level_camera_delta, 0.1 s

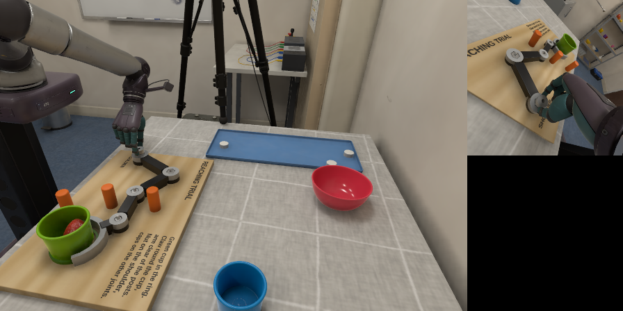R -283 433 745, -1 100 0, -8 0 -100, 13, tips 13 28 125, 17 66 125, 6 45 70, -10 41 63, -21 40 56. Base. Camera 498, 1 52 85, 100 -1 0

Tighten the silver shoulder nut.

R501500500500500500495t502498500i497502500m500500499r500500500l500500500 B500500500
